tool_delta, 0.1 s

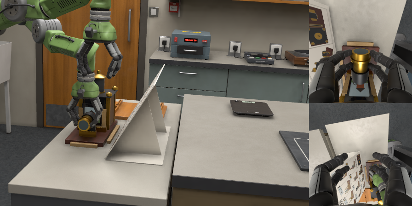R -151 237 1252, 0 100 0, -97 0 23, 59, tips 18 -38 147, 18 37 147, -18 38 147, -18 -38 147. L -220 456 1455, 0 100 3, -100 0 9, 40, tips 19 28 146, 18 -27 146, -18 -26 146, -18 26 146. Base. Camera 543, 1 25 97, 100 -6 0

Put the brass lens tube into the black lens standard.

R500500500500500500501t500500500i500500500m500500500r500500500 L500500500500500500502t500502500i500500500m500500500r500502500 B500500500
